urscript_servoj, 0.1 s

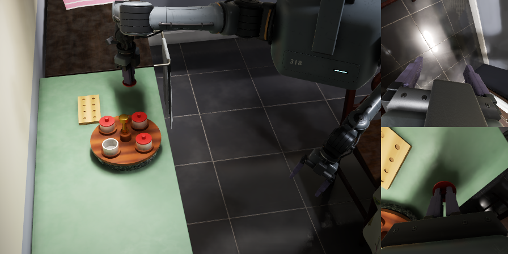R joints 106 51 103 103 63 4 35, 18 -681 944, 0 0 -100, -99 15 0, 12. L joints -52 5 -25 127 0 -55 11, 161 34 789, 26 -38 -89, -15 -92 35, 94. Torso joints 468. Base. Camera 1464 86 2193, -69 -25 -68, -34 94 0
servoj([1.8434, 0.8888, 1.7962, 1.8001, 1.1054, 0.0674, 0.6099]) # right
rq_move(222) # right
servoj([-0.9026, 0.0794, -0.4407, 2.2189, -0.0051, -0.9629, 0.1852]) # left
rq_move(0) # left
set_torso([0.468])
set_base([0.000, 0.000, 0.0000])

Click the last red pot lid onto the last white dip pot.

servoj([1.8689, 0.7709, 1.8015, 1.8281, 1.0947, 0.0966, 0.6978]) # right
rq_move(254) # right
servoj([-0.9025, 0.0791, -0.4398, 2.2191, -0.0075, -0.9639, 0.1868]) # left
set_base([0.000, 0.000, 0.0004])
